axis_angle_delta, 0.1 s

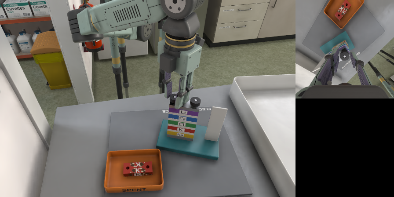R 737 126 186, 0 0 -100, -70 -71 0, 34. Base. Camera 1163 66 559, -74 -2 -67, -1 100 -2

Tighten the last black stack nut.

position: 0.0 -0.1 0.0; rotation: -0.02 -0.02 1.00 0.9; gripper: 1.4
base: 0.0 0.0 0.0
